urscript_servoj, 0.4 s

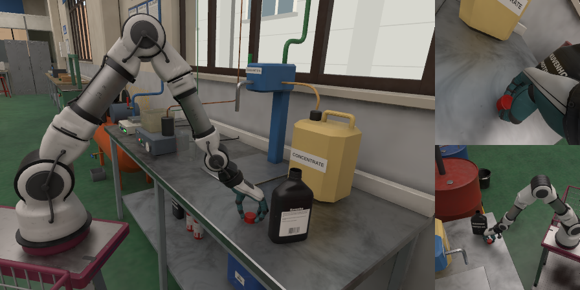R joints 51 33 -15 124 20 -12 -2, 511 -611 24, 0 0 -100, 17 -99 0, 31, tips 15 25 124, 20 71 125, 3 71 125, -13 66 122. Camera -250 -627 508, 94 16 -31, 18 -98 3
servoj([0.8832, 0.5690, -0.2535, 2.1622, 0.3543, -0.2046, -0.0274])
rq_move(172)
set_thumb([0.015, 0.025, 0.124])
set_index([0.020, 0.071, 0.125])
set_middle([0.003, 0.071, 0.125])
set_ring([-0.013, 0.066, 0.122])

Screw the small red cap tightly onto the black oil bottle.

servoj([0.9715, 0.4234, -0.1981, 2.1215, 0.2533, -0.0452, -0.1002])
rq_move(212)
set_thumb([0.017, 0.053, 0.115])
set_index([0.020, 0.053, 0.121])
set_middle([0.004, 0.061, 0.122])
